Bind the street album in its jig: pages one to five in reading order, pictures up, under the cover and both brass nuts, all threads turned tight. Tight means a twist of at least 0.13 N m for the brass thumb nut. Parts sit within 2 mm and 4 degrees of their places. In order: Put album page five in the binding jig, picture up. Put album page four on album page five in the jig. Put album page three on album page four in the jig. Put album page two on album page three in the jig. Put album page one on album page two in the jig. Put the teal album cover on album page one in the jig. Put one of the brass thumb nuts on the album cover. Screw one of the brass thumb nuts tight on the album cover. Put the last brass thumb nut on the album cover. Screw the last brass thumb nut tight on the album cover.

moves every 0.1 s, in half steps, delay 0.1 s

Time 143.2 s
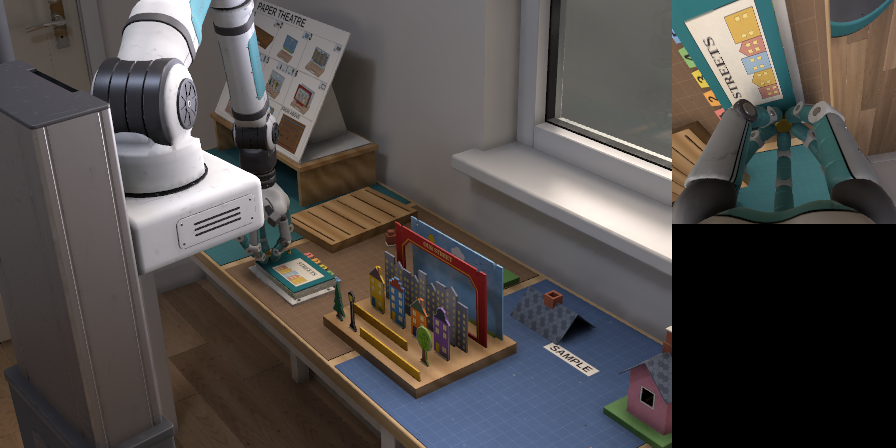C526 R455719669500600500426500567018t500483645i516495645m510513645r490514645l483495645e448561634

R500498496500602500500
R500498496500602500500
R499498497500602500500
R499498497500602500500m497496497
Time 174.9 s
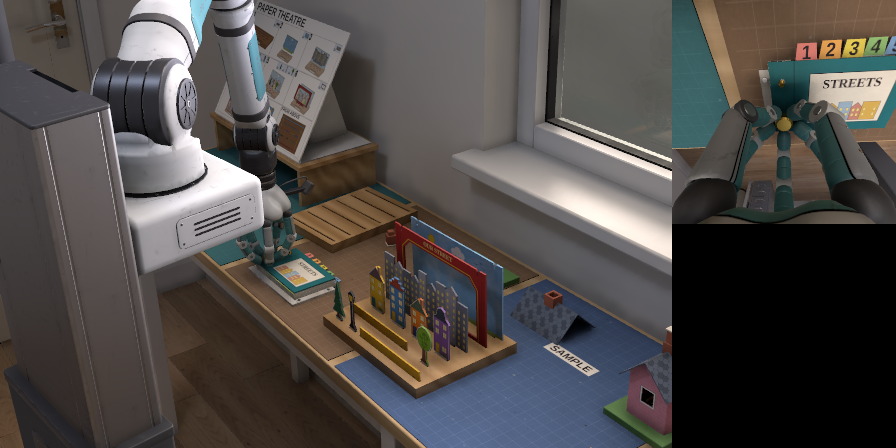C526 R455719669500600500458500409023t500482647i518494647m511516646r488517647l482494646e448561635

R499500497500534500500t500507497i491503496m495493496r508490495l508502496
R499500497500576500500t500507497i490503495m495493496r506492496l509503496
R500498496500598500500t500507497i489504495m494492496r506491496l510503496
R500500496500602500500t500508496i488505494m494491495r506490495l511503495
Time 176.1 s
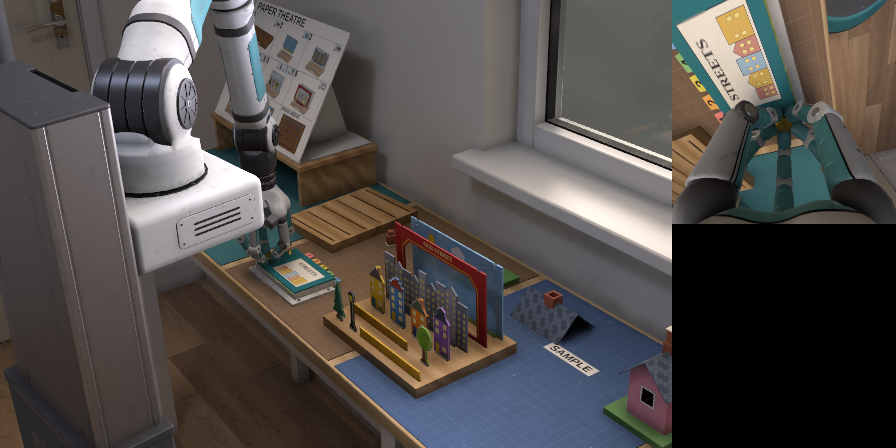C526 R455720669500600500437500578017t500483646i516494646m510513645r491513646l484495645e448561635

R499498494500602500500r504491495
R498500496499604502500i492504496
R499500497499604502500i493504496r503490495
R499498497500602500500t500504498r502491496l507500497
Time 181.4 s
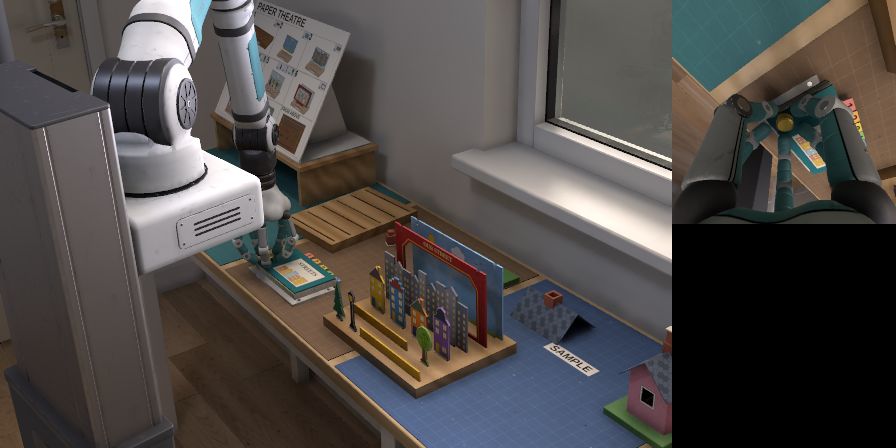C526 R455718669500600500559500419037t500474647i528492646m516524646r485521646l475492647e448559634

R499446497i497500500m500497500
R499436497i496500500
R501434498
R499454497
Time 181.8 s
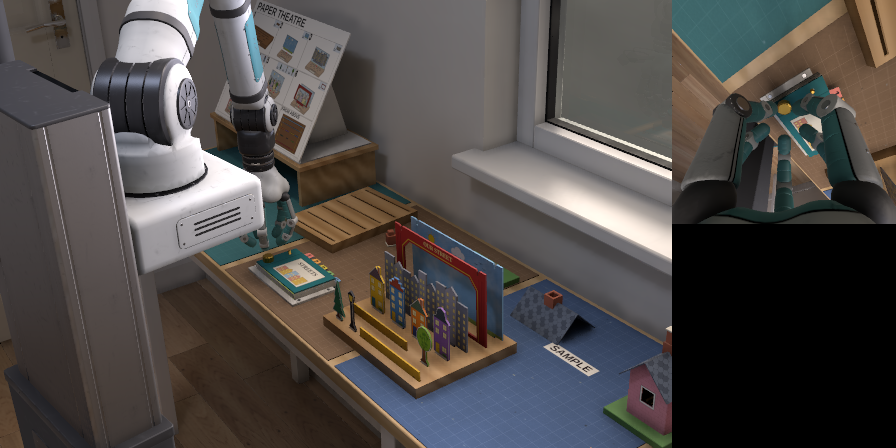C526 R455706669500600500559500419038t500474647i526492647m516523647r485522647l474492647e446549627

hold
R499496497
hold
R501498498500498500500
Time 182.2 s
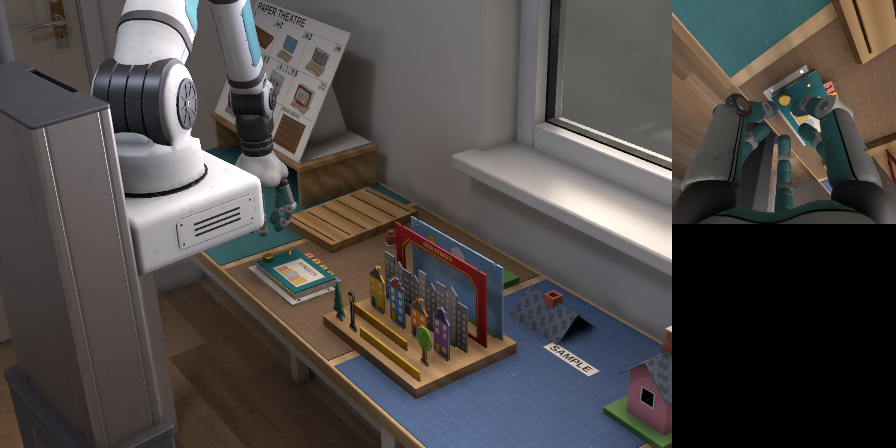C526 R455702669500600500559500419038t500474647i526492647m516522646r485522647l474492647e446547626

R514498504500480500500
R532498513500456500500
R549498524502434501500
R560500528502420501500
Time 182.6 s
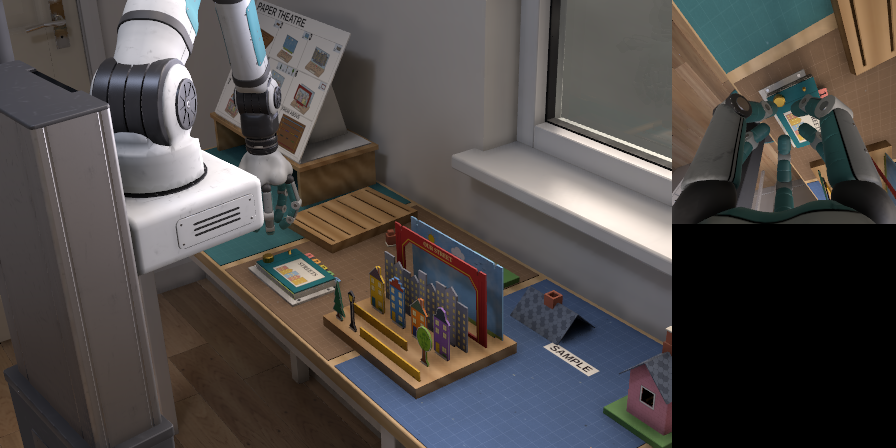C526 R458702671500600499572500430038t500474647i525492647m516522646r485522647l474492647e448548627

R566498530500412500500
R567498532501410498500
R565498531501410498500
R565498531500410500500
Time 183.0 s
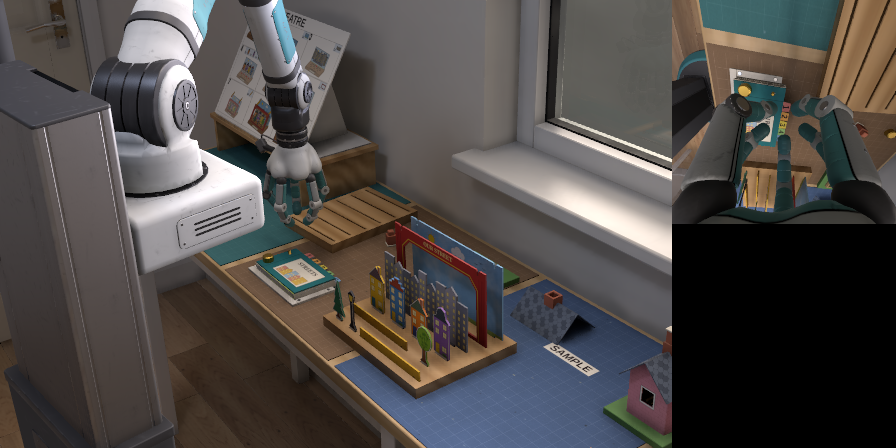C526 R472702678500600500599500487038t500474647i525492647m516522646r485522647l474492647e456553627

R568498531500408500500
R570498532501406498500
R567496532501406498500
R567498532500406500500
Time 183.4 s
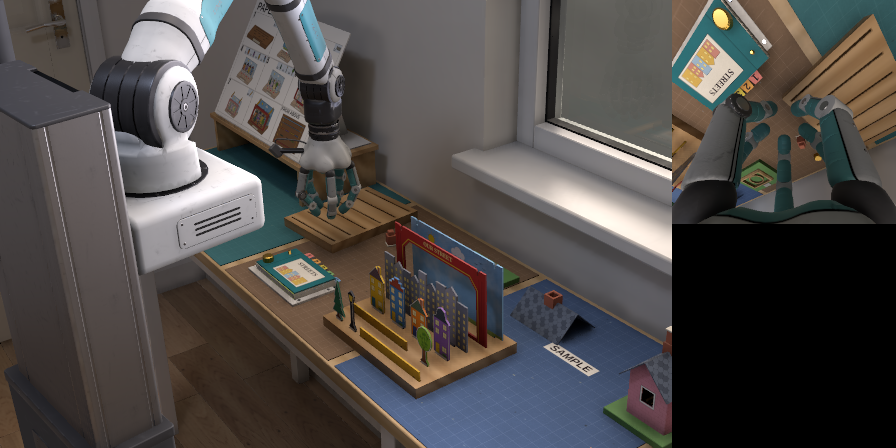C526 R487702686500600500584500554038t500473647i525492647m516522646r485522647l474492647e463559629

R569498534500406500500
R569500534500406500500
R570500532501406498500
R568504531503404499500
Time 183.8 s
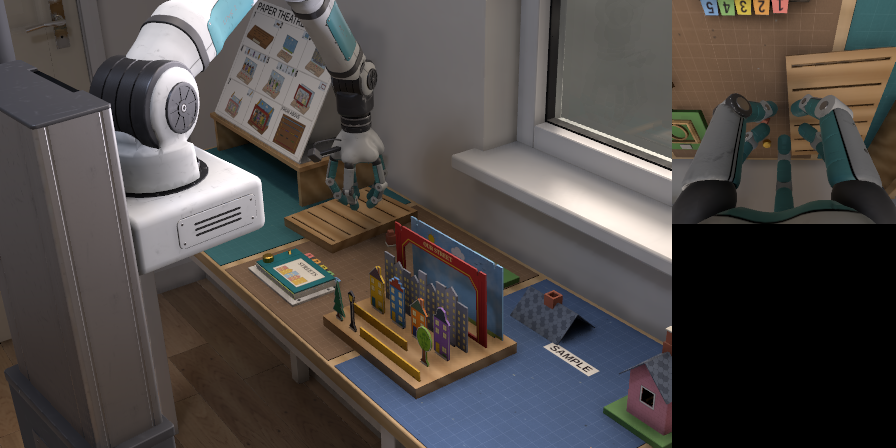C526 R505703695500600499519501598038t500473647i525492647m516522646r485522647l474492647e471570630

R567508532502404501500
R567514532500406500500
R558516527501416498500
R542516519501436498500
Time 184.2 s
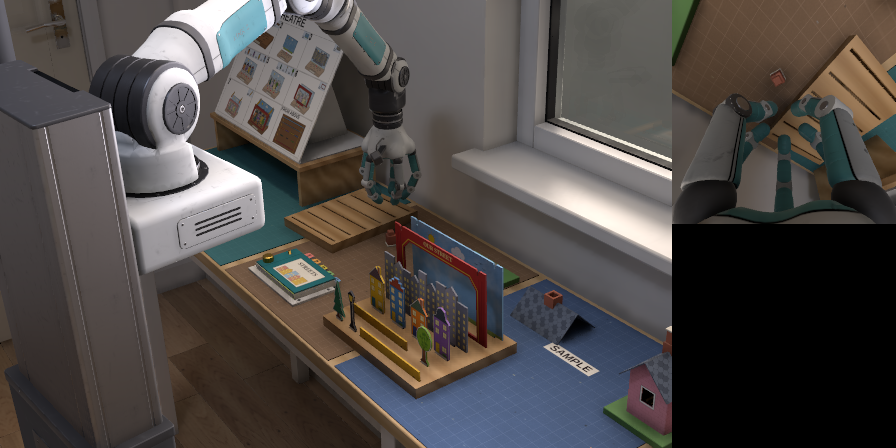C526 R520705702499600499450500586038t500473647i525492647m516522646r485522647l474492647e477585631

R527510510501460498500
R511502502501482498500
hold
hold
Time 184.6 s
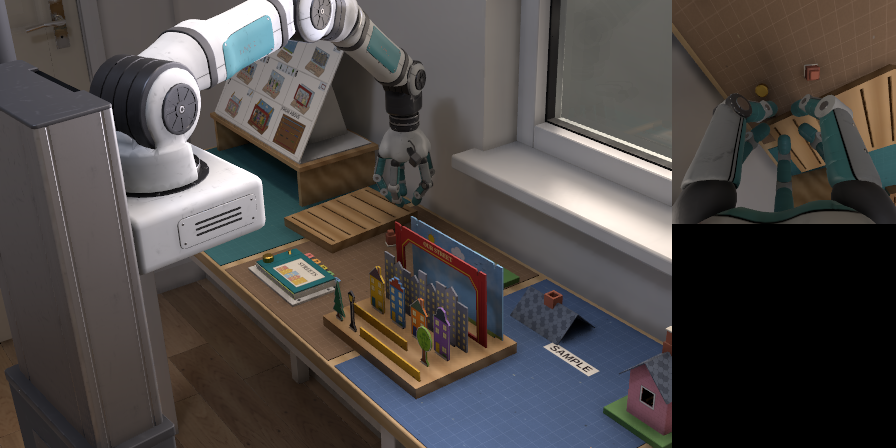C526 R525708705500600499429500571038t500473647i525492647m516522646r485522647l474492647e479590631

hold
R508518495
R516538493
R520544491
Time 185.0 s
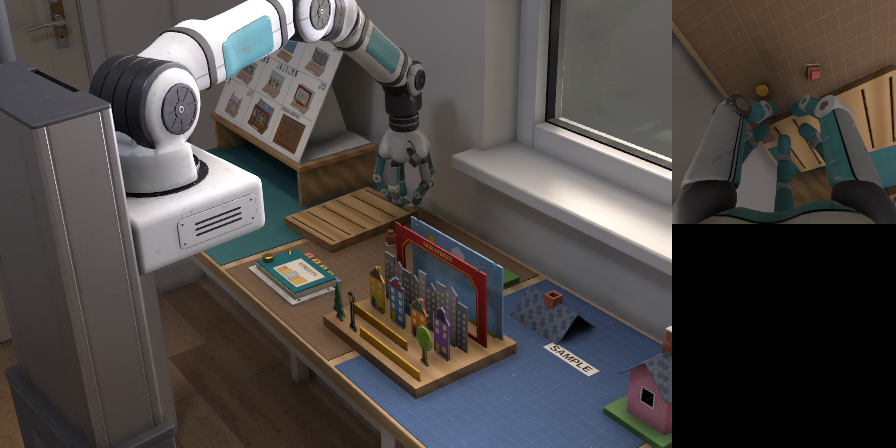C526 R526711704500600499429500571038t500473647i525492647m516522646r485522647l474492647e479595631

R522536490
R524530489
R524524489
R521518489
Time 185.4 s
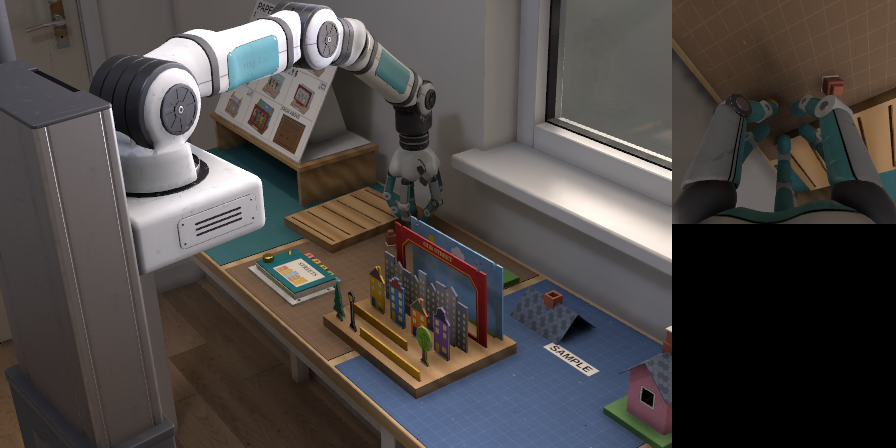C526 R530718703500600500429500571038t500473647i525492647m516522646r485522647l474492647e481602630

R517514492
R511514493
R504514493
R500514496
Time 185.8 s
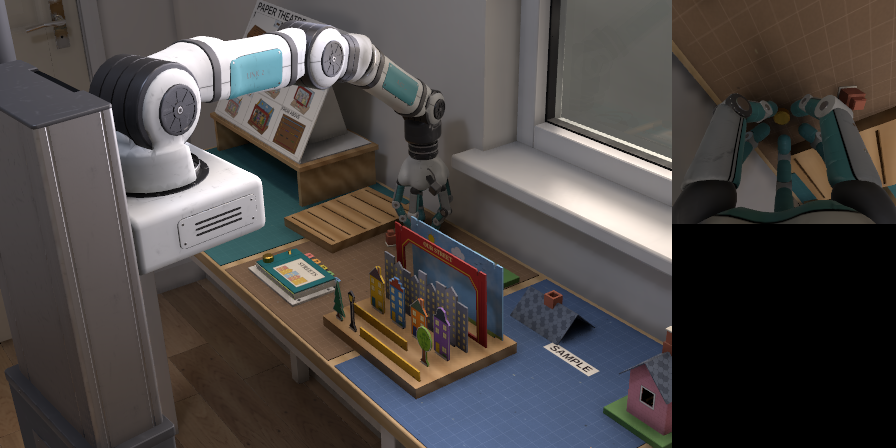C526 R534723702500600500429500571038t500473647i525492647m516522646r485522647l474492647e483610629

R499512497
R499508497
hold
Rm499500500r499500500
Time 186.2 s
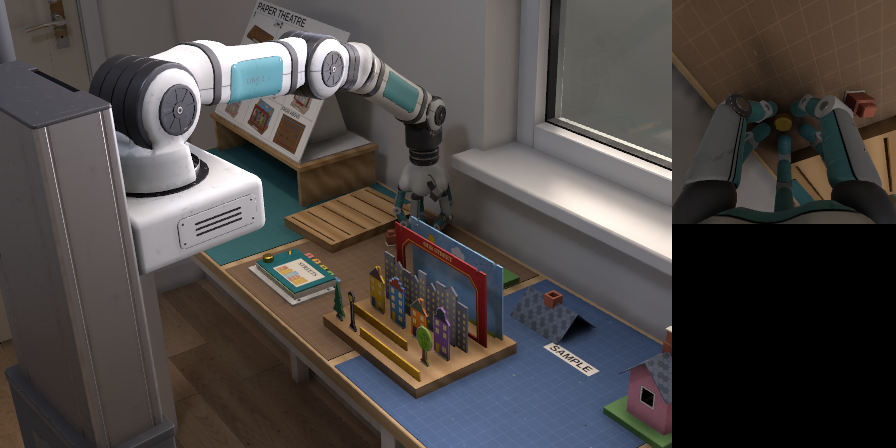C526 R534725702500600500429500571037t500473647i525492647m516522646r485522646l475492647e482613629

Rt500502500i498500500m499499500r500498500l501501500
Rt500505500i495501500m497496500r502496500l505502500
Rt500508500i492502500m495494500r505493500l508503500
Rt500505500m493492500r506492500
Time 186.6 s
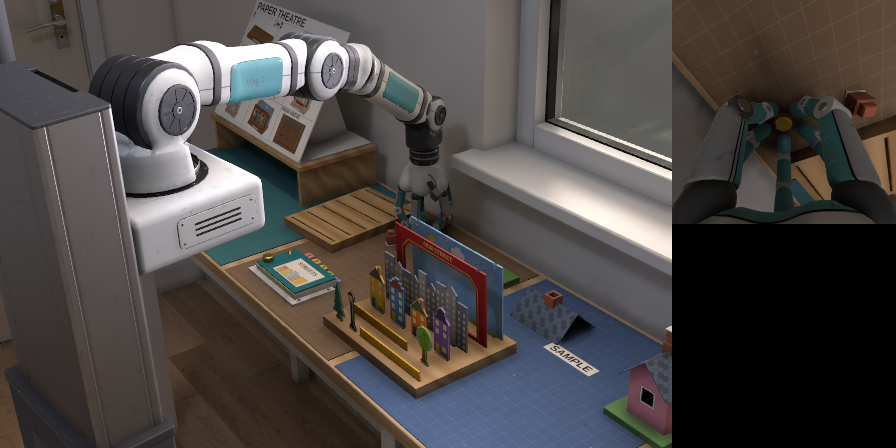C526 R534725702500600500429500571032t500477647i523493647m515520647r486519647l477492647e482613629

Rt500505500m497496500r503496500l505502500
Rt500504500i495502500m497496500r503497500l504501500
Rt500503499i496502498m498497498r502497498l504501498
Rt500504498i494502497m496495497r504495497l506502497
hold
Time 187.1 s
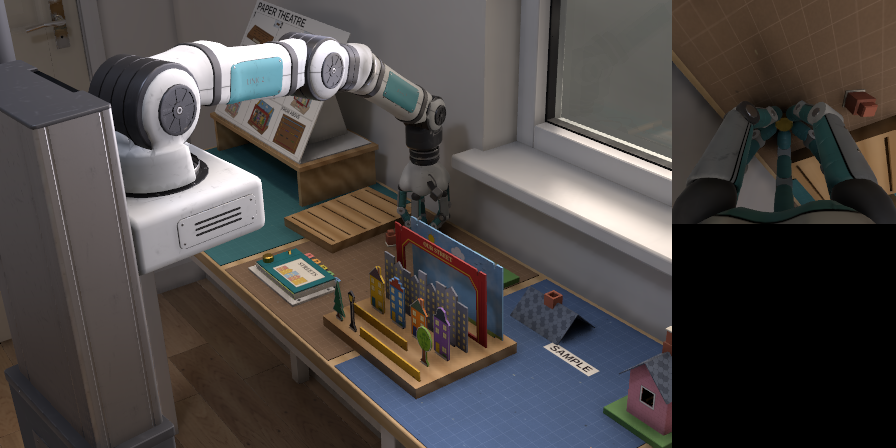C526 R534725702500600500429500571018t500483647i517495647m510514646r490514646l484495647e482613629

Rt500503498m497496497
hold
R495494497r503496497
R492486497
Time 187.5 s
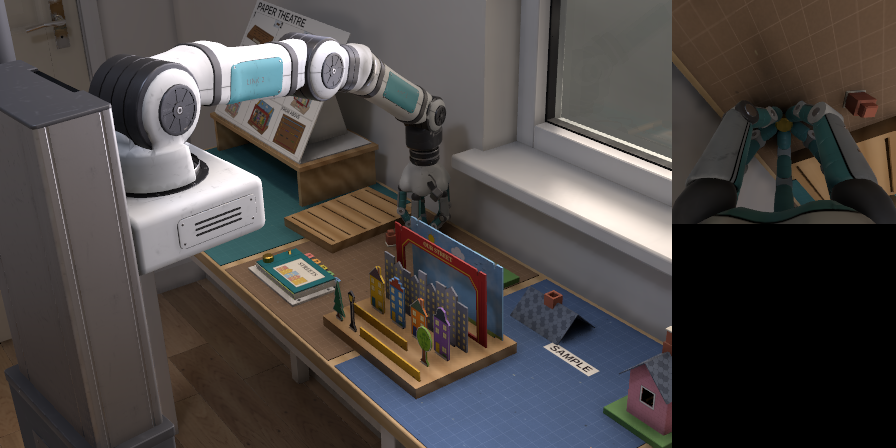C526 R534725702500600500429500571018t500483646i516495646m510514646r491513646l484495646e482613629

R488478500
R482474503
R472466506
R464458508
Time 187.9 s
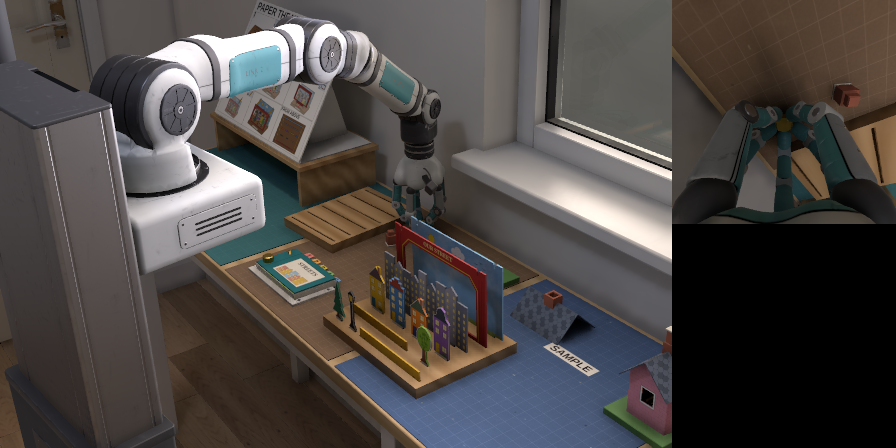C526 R530720703500600500430500571018t500483646i516495646m510514646r491513646l484495646e481604630

R467448508m498496498r502496498
R475446506
R486464500
hold
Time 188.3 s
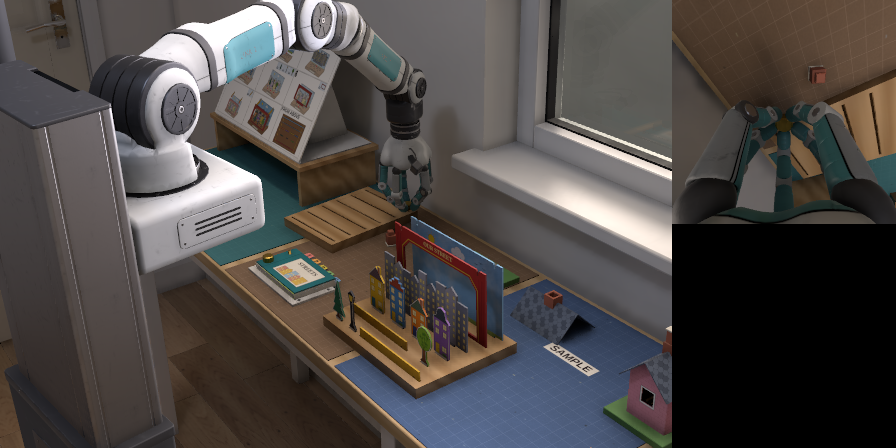C526 R525711705501600500429500571018t500483646i516495646m510514646r490513646l484495646e479594632

R499498497
hold
R496496495500496500500
R478486486500480500500
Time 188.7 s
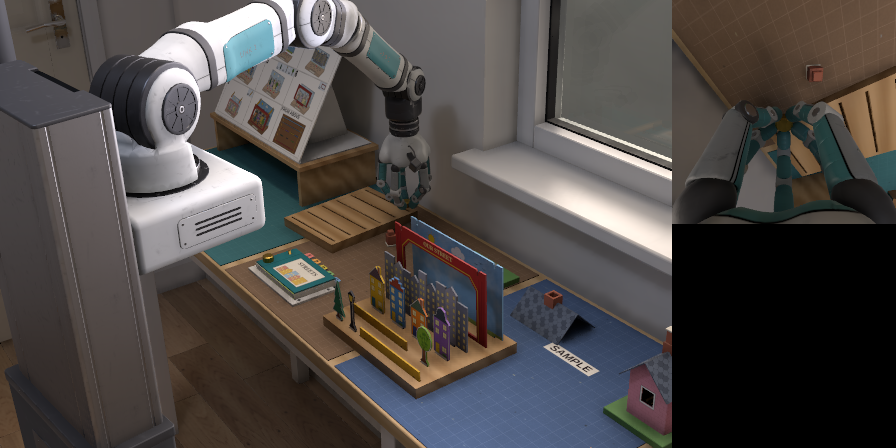C526 R525710705500600500429500571018t500483646i516495646m510514646r490513646l484495646e479593632

R457478478502460501500
R436476467502440501500
R419480456500426500500
R411486454500422500500
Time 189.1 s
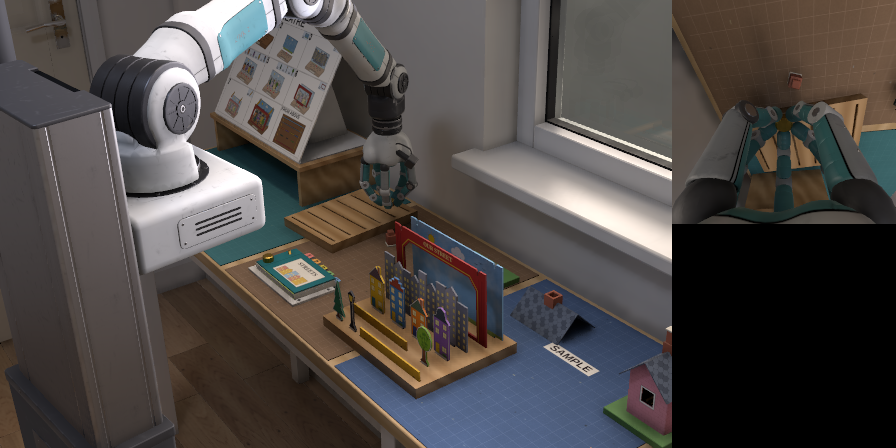C526 R511706698500600500406500534018t500483646i516495646m510514646r490513646l484495646e473576631

R412492452500422500500
R412496452499422502500m499497498l505501497
R411498454497420501500
R411498454500420500500
